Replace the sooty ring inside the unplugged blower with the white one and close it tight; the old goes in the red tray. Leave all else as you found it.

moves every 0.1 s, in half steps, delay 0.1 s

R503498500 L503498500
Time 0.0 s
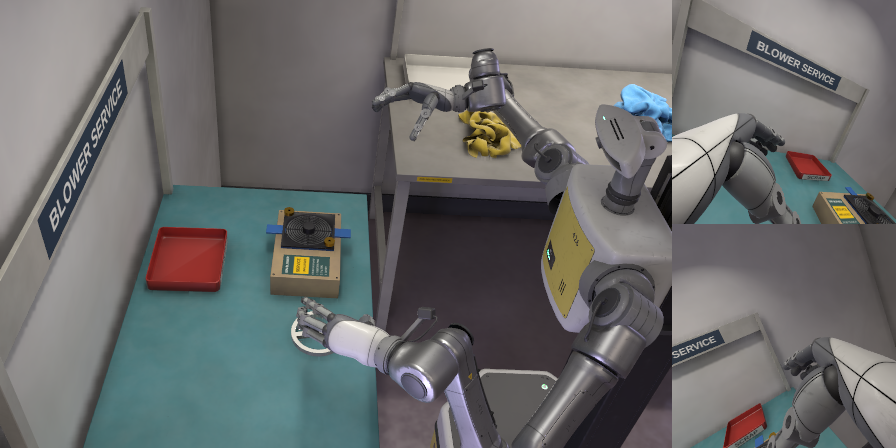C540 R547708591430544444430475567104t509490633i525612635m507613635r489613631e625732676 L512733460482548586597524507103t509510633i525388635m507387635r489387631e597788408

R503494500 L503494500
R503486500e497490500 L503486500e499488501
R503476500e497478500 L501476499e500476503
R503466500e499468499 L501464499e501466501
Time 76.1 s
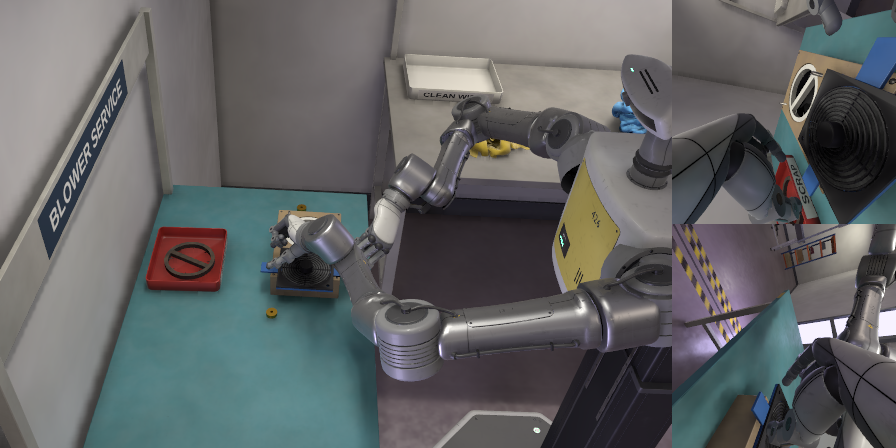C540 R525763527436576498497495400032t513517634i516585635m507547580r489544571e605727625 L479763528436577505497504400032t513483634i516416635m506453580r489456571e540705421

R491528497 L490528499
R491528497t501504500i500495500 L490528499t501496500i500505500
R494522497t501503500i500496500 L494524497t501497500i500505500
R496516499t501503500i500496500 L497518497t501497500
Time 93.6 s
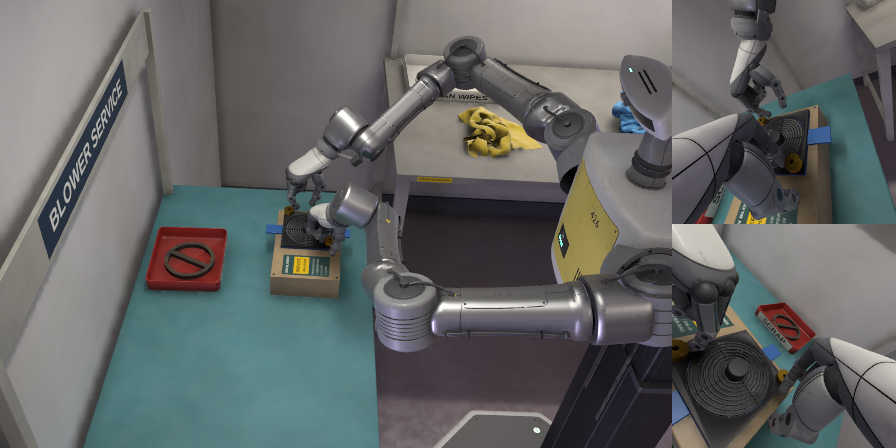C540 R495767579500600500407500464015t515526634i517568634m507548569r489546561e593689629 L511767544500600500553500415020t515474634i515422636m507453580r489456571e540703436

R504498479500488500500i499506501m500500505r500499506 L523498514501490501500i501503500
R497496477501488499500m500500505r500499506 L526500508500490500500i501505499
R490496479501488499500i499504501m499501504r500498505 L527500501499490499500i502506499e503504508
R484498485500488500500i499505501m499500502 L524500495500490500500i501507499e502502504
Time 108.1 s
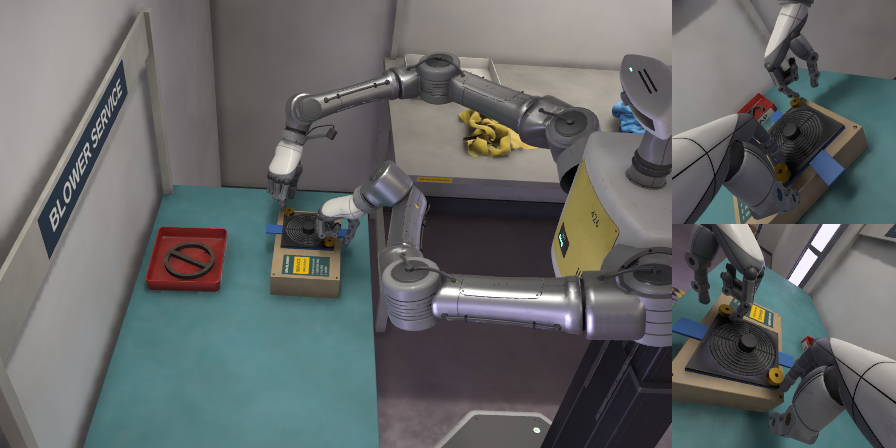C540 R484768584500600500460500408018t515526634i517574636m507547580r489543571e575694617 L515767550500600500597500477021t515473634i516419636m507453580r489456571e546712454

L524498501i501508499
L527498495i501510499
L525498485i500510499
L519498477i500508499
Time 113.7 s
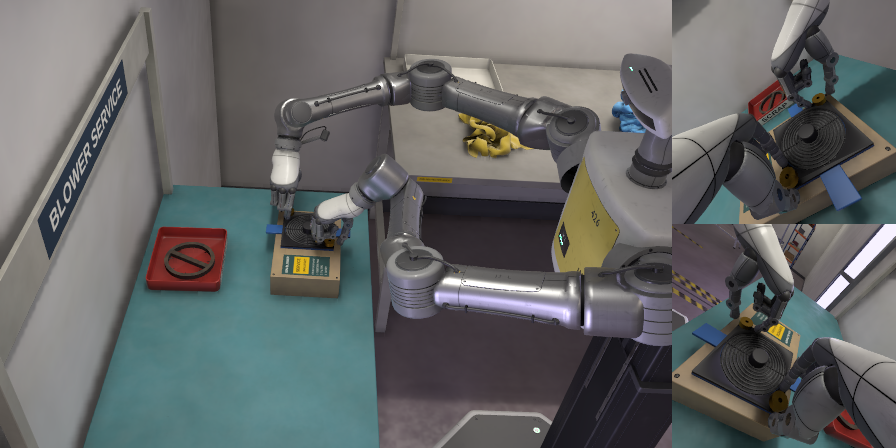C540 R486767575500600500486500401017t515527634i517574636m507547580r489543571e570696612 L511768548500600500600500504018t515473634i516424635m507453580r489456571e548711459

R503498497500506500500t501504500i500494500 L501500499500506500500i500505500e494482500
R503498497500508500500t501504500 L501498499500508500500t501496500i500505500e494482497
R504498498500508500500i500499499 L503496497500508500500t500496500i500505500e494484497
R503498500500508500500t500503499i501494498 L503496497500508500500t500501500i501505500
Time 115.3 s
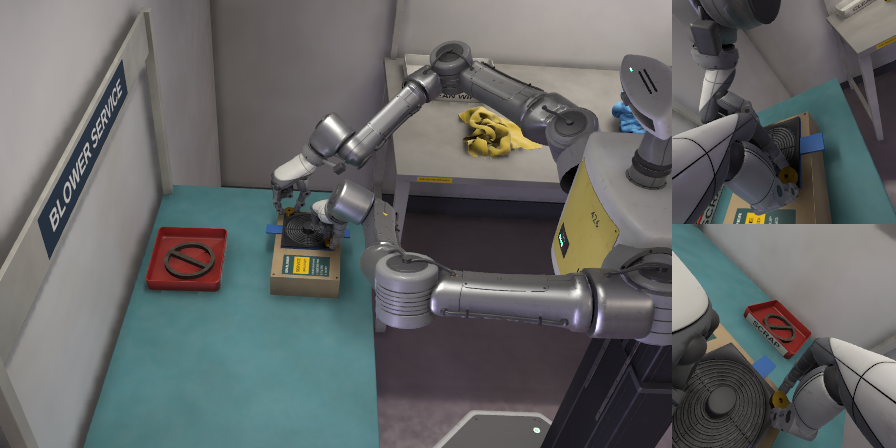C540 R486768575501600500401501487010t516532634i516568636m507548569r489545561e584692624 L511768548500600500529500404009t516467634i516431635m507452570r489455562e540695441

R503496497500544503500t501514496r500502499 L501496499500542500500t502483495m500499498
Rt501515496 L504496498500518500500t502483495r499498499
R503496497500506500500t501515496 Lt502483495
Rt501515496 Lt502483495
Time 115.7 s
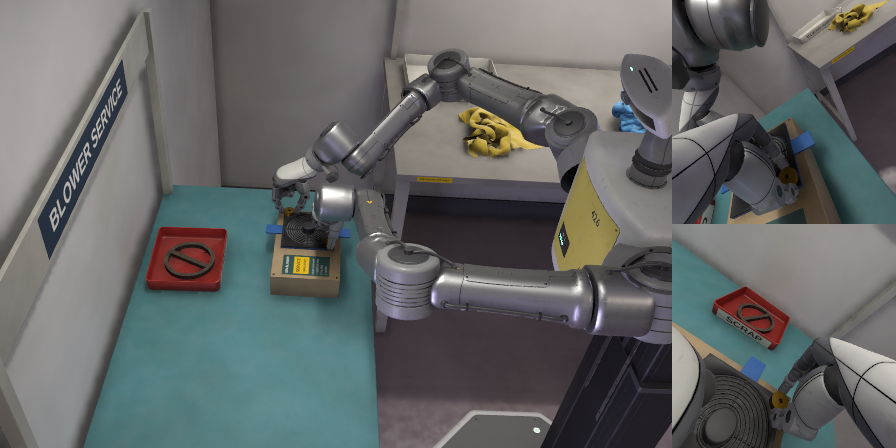C540 R486768575500600500400500507010t515532634i517568636m507548568r489547560e583695623 L511768548500600500511500401010t516467634i516432635m507451568r489453560e540693442

Rt501514496i503484495 Lt501484495i502516495
R504496498500498500500t500507498i501492498 Lt500492498i501508498
R503496497500494500500t500501500i499500500 L503496497500496500500t500501500i500499500
R504496496500492500500t500499500i499500500 L503496497500494500500
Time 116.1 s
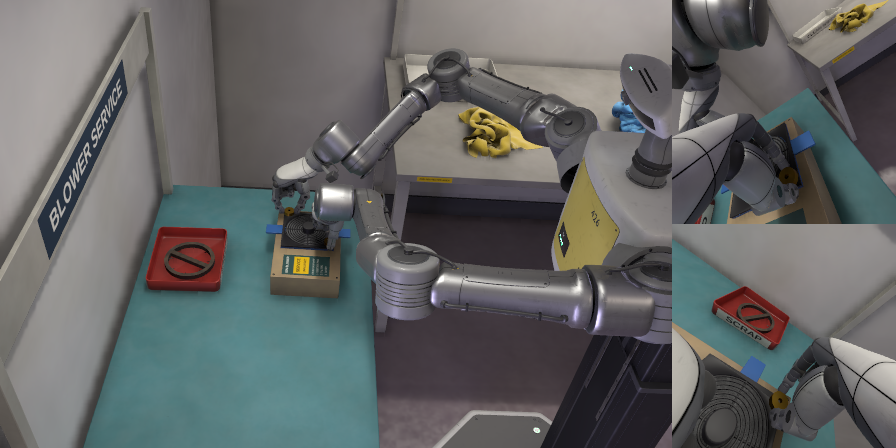C540 R486768575500600500400500505011t515531634i517569636m507548568r489547560e583695623 L511768548500600500513500401011t515468634i516431635m507451568r489453560e540693442

R503496497500492500500i500501500 L503496497500494500500
R503496497500480500500t500499500 L503496497500480500500t500501500i500499500
R503498497500460500500t500498500i501501500e499476501 L503498497500458500500
R503498500500444500500t499496500i500503499 L503498497500444500500t499503500i500496500
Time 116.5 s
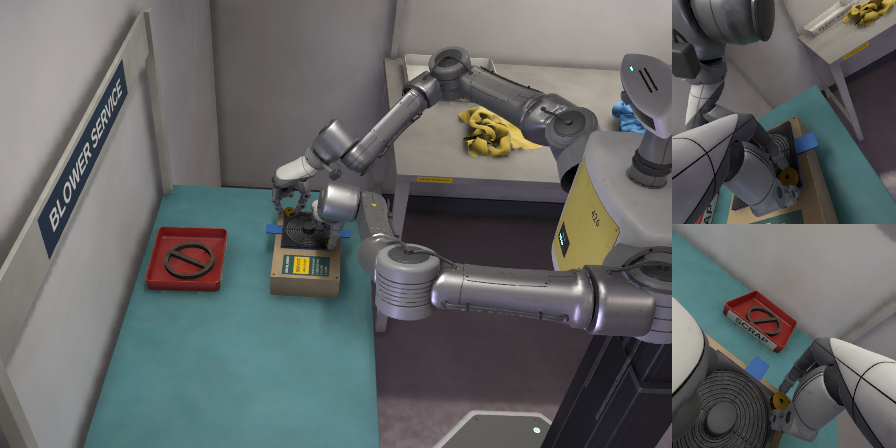C540 R486768575500600500401500487014t515530634i517571636m507548568r489547560e584692624 L511768548500600500530500405013t515470634i516429635m507451568r489453560e540693441

R503496500500438500500t500497500 L503498497501438501500i500497500
R501496499500438500500t500499500m500500501r500499501 L503500497501438501500m500500501r500501501
R501496499500444500500i500502500m500499506r500498505 L503500497500444500500m500501506r500502505
R501496499501448501500m500498508r500497507 L501498499500448500500t500501500r501503507
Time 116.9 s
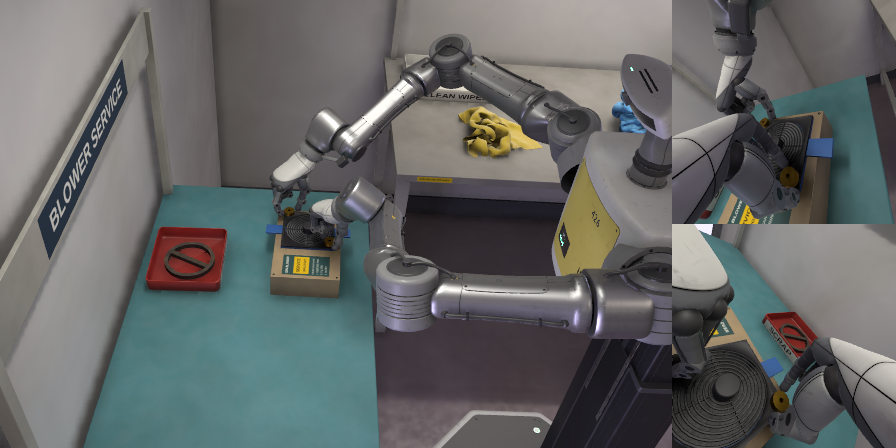C540 R486768575500600500416500445018t515527634i517574635m507548570r489546562e581684622 L511768548500600500569500427017t515472634i516426635m507452570r489454562e541700442

R503496497500450500500m499499508r500497507 L503500500500450500500m499500506r501502507
R504496498501444499500m499500506r500499506 L504500498499444501500m499500502r500501506
R503498497501434499500m500500502 L504498498499434501500m500500502r500500504e515514553
R504498496499426499500m500500502 L504500498500426500500m500500502
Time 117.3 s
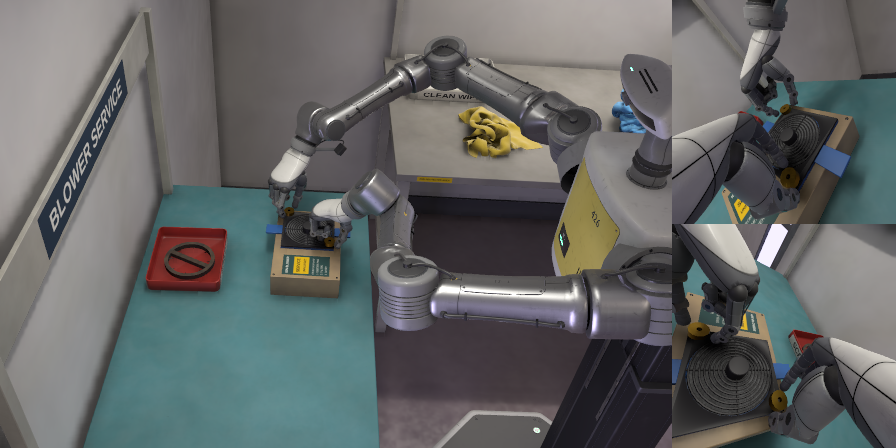C540 R485767575500600501447501415017t515527634i517575635m507547578r489543570e577688619 L511767548500600501593500463018t515473634i516426635m507452575r489457570e543704449

R506498494499420499500m500500502r500500501 L503500497499420499500
R504498496499438499500t500499500 L503500497497440500500m500500502e524512565
R506498497500470497500 L506500497497472500500m500500502
L506498497m500500502
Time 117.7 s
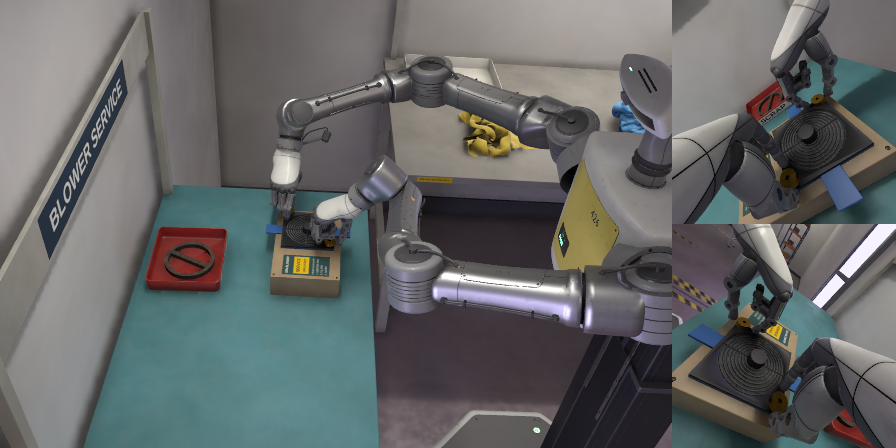C540 R486767575500600499487499401018t515527634i517575635m507547580r489543571e569694612 L511768548500600501600500504018t515473634i516426635m507453578r489456571e547707459

Lm500500502
Lm500500502
hold
R501500499
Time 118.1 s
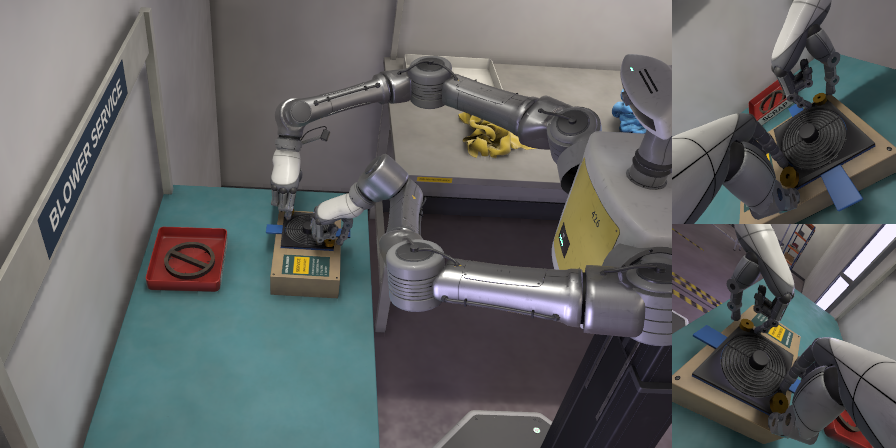C540 R486767575500600499487500401018t515526634i517575635m507547580r489543571e569694612 L511768548500600500600500505017t515473634i516426635m507453580r489456571e547707460

R500500500 L501498499
hold
R503498497501500501500
hold
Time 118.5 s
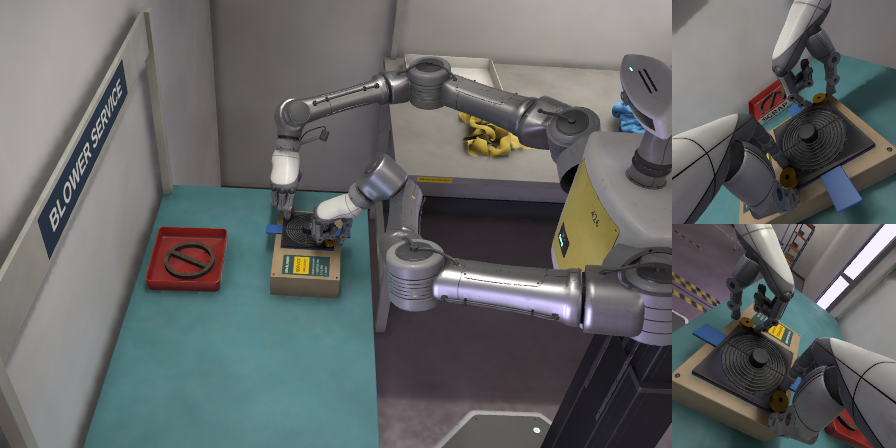C540 R486768575500600500487500401018t515526634i517575635m507547580r489543571e569694611 L511768548500600500600500505017t515473634i516426635m507453580r489456571e547707460

hold
R504498498500504500500t500501500i499499500 L501498499500504500500
R503498497500506500500t501504500i500496500 L501498499500506500500
R501498499500508500500i500496500 L503498497501508501500
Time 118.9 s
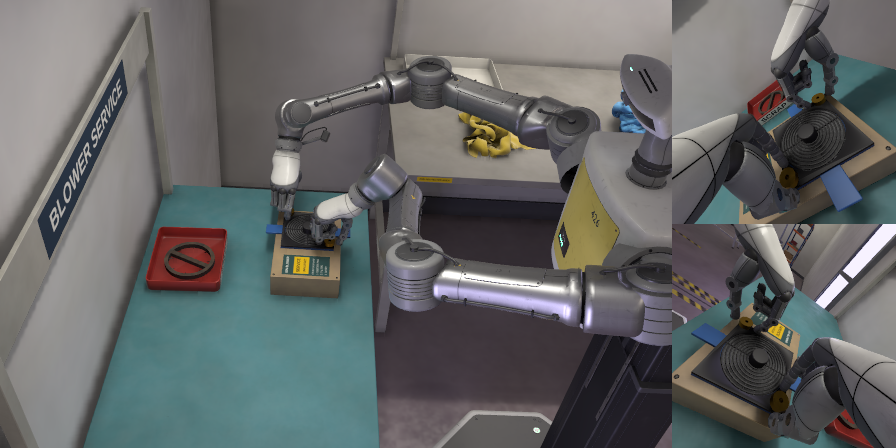C540 R486768575500600500485500401017t515528634i516574635m507547580r489543571e569694612 L511768548500600500600500502017t515473634i516426635m507453580r489456571e547707459

R501496499500508500500t501504500i500495500 L503498497501508501500
R504496498500508500500t501503500i500496500 L503498497500508500500
R503498497500512500500i500496500 L503498497500512500500
R503498497501540501500t501503501i499500500e517482519 L503498497500540500500
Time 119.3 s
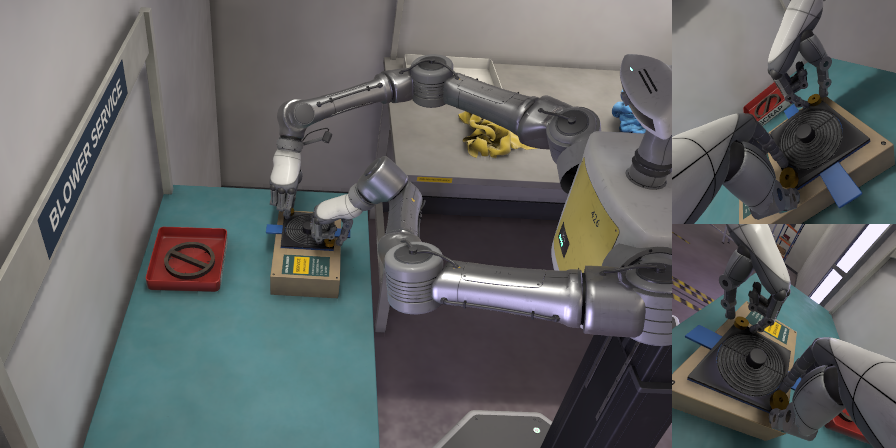C540 R486768575501600500478500403011t515531634i517570636m507547580r489543571e571694613 L511768548500600500600500495017t515473634i516426635m507453580r489456571e546707457

R501498499501568501500t500502500i500496499 L503498497500568500500e479482447
R504496498501574501500t500509497i501490497m500500497r500500498 L503496497500574500500
R504496498501570501500t501515495i503483495r500500497 L503496497501568499500
R504498498499562501500t501516495i503483495m500500496r500500497 L501498499501560499500
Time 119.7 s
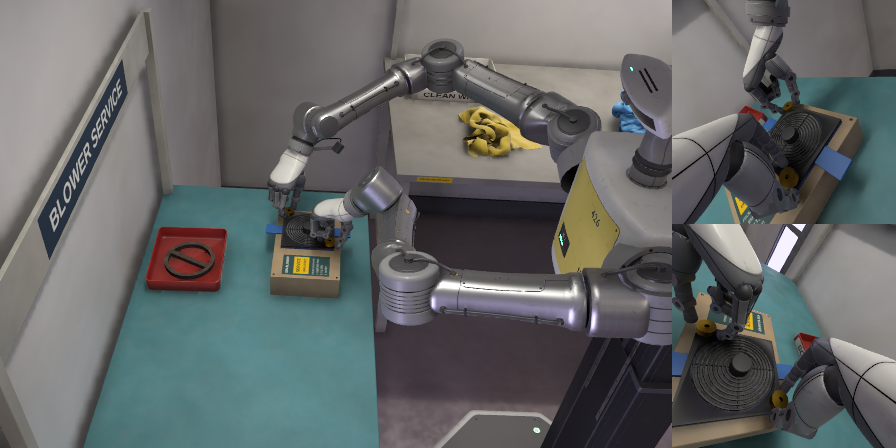C540 R486768575501600501432502426009t516533634i517569635m507547578r489544569e578685620 L511768548500600499585500447017t515473634i516426635m507453580r489456571e542703446

R503496497499552501500t501516495i503483494m500500497r500500497 L501496499503554500500e491480472
R503496497500550503500t501516495m500500497r500500497 L501496499503550500500
R504496496500552503500t501516495i502483495m500500497r500500497 L503496497501552499500
R504496496501558501500t501516495i501484495m500500497r500501497 L501498496501558499500
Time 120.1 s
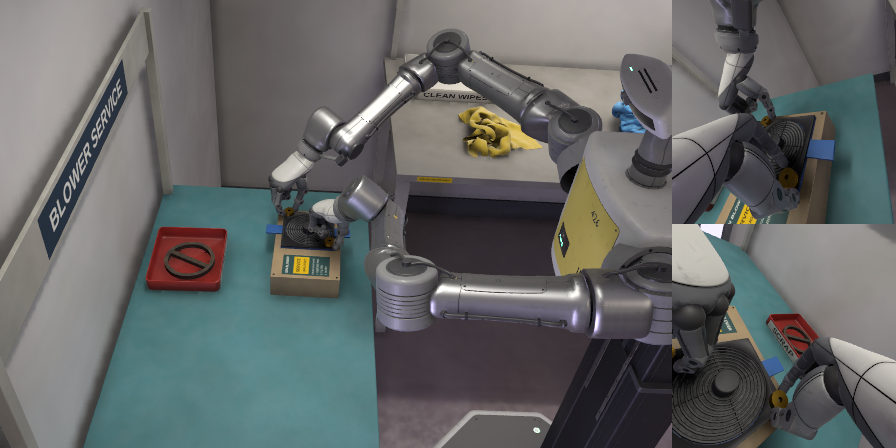C540 R486768575501600500409501458009t516533634i518569635m507547574r489544565e582683622 L511768548500600499557500418017t515473634i516426635m507453580r489456571e540698441

R504496496501562501500t501516495m500500497r500501497 L501496496500564500500
R503496497500562503500t501515495m500500497r500501497 L501496496500562500500
R501496499500556503500t501515496m500500497r500501497 L501496499501552499500
R501496499500534503500t501516496m500501497 L503494500503532500500
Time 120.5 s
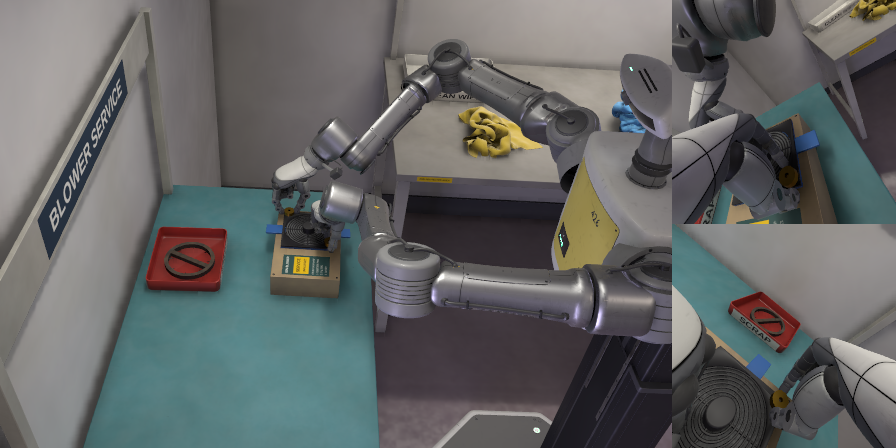C540 R486768575500600500400500502009t516533634i516569635m507547570r489545562e582691623 L511768548500600500516500401017t515473634i516426635m507453580r489456571e540691443

Rt501516496r500501499
Rt501517495r500501499
R503496497t501517495m500501499
Rt501517495
Rt501517495
R503494494t501517495
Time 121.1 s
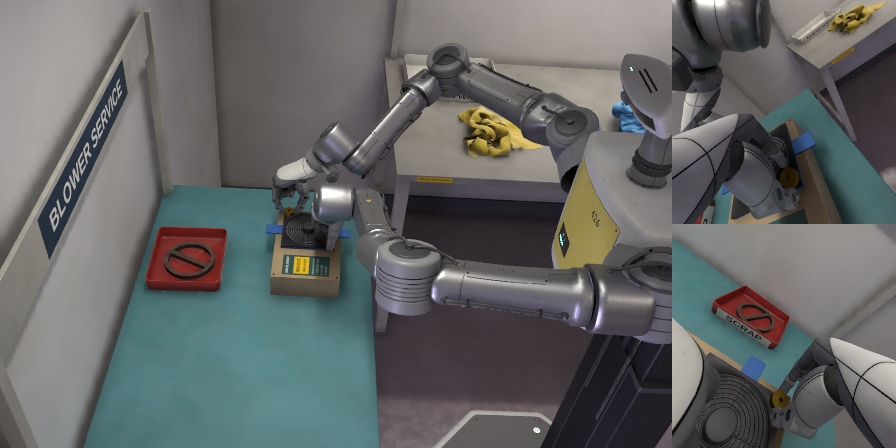C540 R486768575500600500400500506010t516532634i516568635m507549568r489546560e582691623 L511768548500600500511500401017t515473634i516426635m507453580r489456571e540691443

Rt501517495 L506496497
Rt501517495
Rt501517495 L504498496500500500500
Rt501517495
Rt501517495
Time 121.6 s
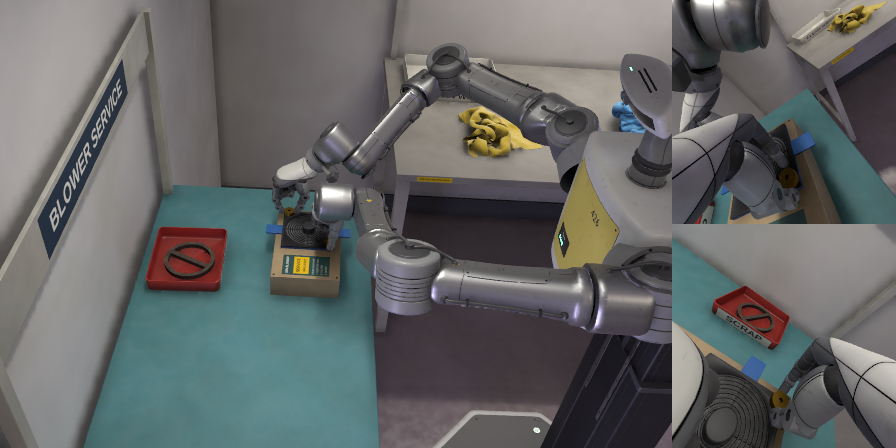C540 R486768575500600500400500506010t516532634i516568635m507549568r489546560e582691623 L511768548500600500511500401017t515473634i516426635m507453580r489456571e540691443

R504494496500500500500t500509498i501492498 L503496497500498500500
R504494496500496500500t500501500i500500501 L503498497500496500500e502496507
R503494497500494500500t500499500i500501500 L504498496500494500500
R503494497500492500500t500499500 L506496497500492500500
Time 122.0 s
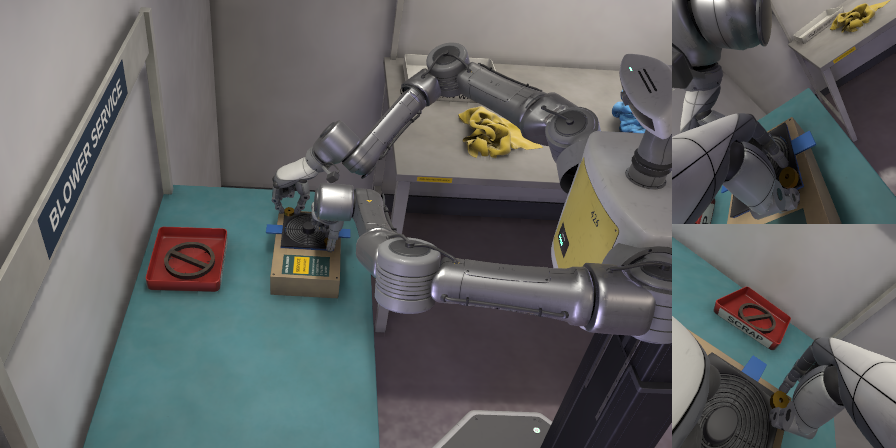C540 R486768575500600500400500504012t515531634i516570636m507549567r489546560e582691623 L511768548500600500513500401017t515473634i516426635m507453580r489456571e540690443

R503496497500482500500t500499500i500500499 L503496497500482500500
R501498499500462500500t500499500 L501498499500462500500
R503498500500446500500t499496500i500503500e496468499 L503500497499446501500
R503498500500440500500i500504500 L504500498500440500500e503542497
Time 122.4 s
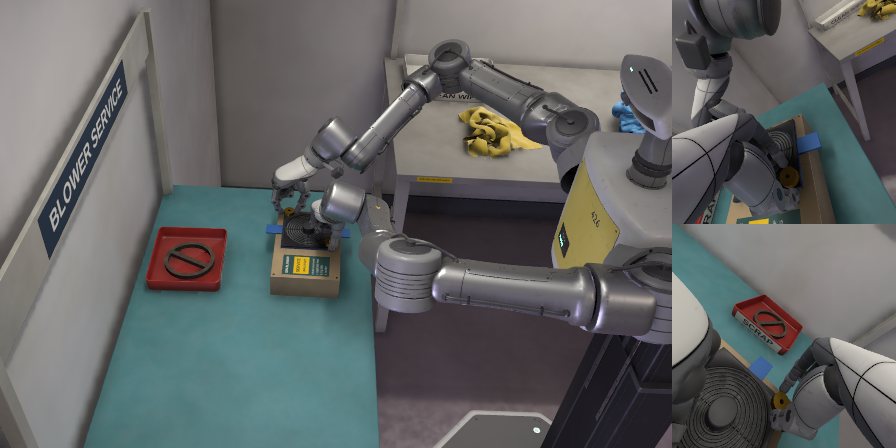C540 R486768575500600500403500478015t515529634i516572635m507549568r489546560e583687623 L511768548500600499539499408017t515473634i516426635m507453580r489456571e540690442

R503496500500440500500i500503500 L504498498501440501500
R501496499500446500500m500499505r500498505 L503498497501446501500
R501494499500452500500m500498508 L501498499501450501500
R504498498501454499500m500499509r500499507 L504500498500452500500e508516527
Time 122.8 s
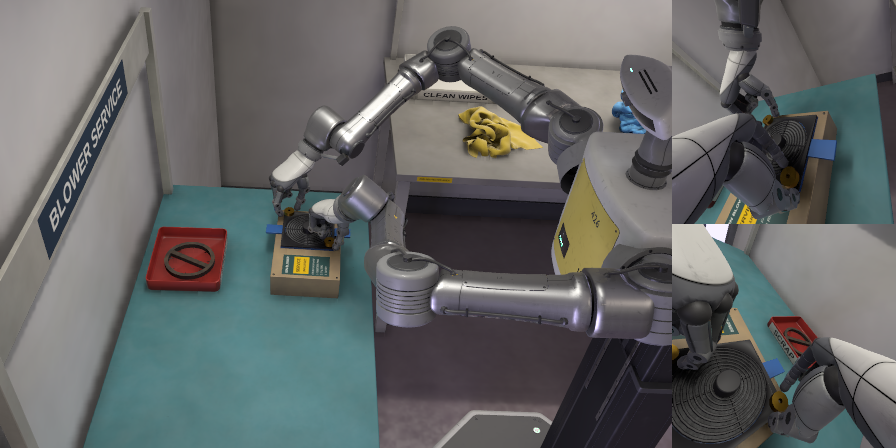C540 R486767575500600500420500440018t515527634i516575635m507547572r489544564e580680621 L511768548500600500573500432017t515473634i516426635m507453580r489456571e541699443

R503496497501448499500m500498505r500499506 L504500498500450500500
R504498496500440500500m500499503r500499505 L504498498499442501500
R506498494499450499500m500500502r500499503 L504498498499450501500
R506498497499474499500r500500502 L503498500500476500500
